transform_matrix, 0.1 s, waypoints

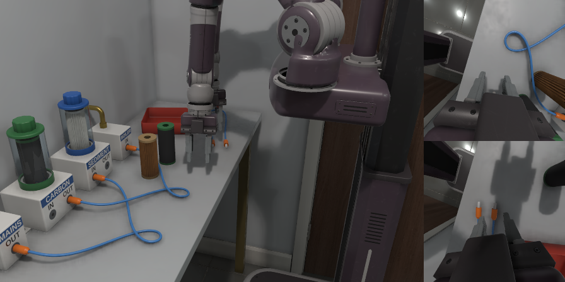R 356 -106 862, -12 17 -98, 84 55 -1, 40. L 331 98 862, -4 21 -98, 98 19 0, 40. Base. Camera 13 1001 1382, 26 -86 -44, -95 -30 0
right matrix: -0.535 0.836 -0.123 0.356 0.818 0.549 0.173 -0.106 0.212 -0.008 -0.977 0.862; gripper: 0.040
left matrix: -0.184 0.982 -0.036 0.331 0.960 0.187 0.207 0.098 0.210 0.003 -0.978 0.862; gripper: 0.040
base: 0.000 0.000 0.000

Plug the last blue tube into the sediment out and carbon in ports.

right matrix: -0.529 0.840 -0.124 0.357 0.821 0.543 0.175 -0.107 0.214 -0.010 -0.977 0.856; gripper: 0.044
left matrix: -0.184 0.982 -0.036 0.331 0.960 0.187 0.207 0.098 0.211 0.003 -0.978 0.862
